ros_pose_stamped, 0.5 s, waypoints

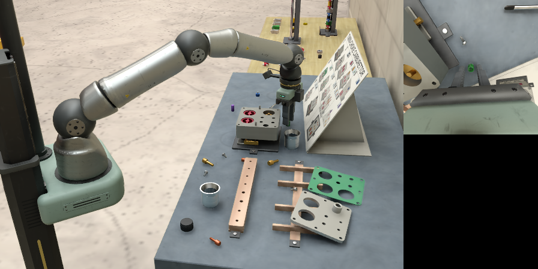R 733 -46 24, 0 0 -100, 87 50 0, 28. Base. Camera -150 -1234 746, 37 80 -47, 90 -44 -4
pose: {position: {x: 0.7329, y: -0.0462, z: 0.0244}, orientation: {x: -0.499, y: -0.866, z: 0.001, w: 0.001}}
gripper: {position: 0.0281}
base: {forward: 0.0000, left: 0.0000, turn_left: 0.000}

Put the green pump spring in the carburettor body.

pose: {position: {x: 0.7329, y: -0.0461, z: 0.0356}, orientation: {x: -0.499, y: -0.866, z: 0.001, w: 0.001}}
gripper: {position: 0.0094}
base: {forward: -0.0001, left: -0.0001, turn_left: 0.000}
